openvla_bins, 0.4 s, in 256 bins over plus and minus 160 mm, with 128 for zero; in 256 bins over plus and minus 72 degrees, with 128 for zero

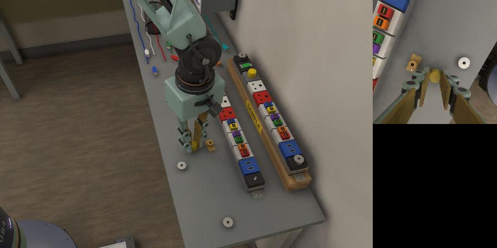R 19 49 951, 0 62 78, -84 42 -33, 23. Base. Camera 817, 1 -62 -78

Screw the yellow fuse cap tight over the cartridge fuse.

152 61 138 128 98 90 20 128 128 128
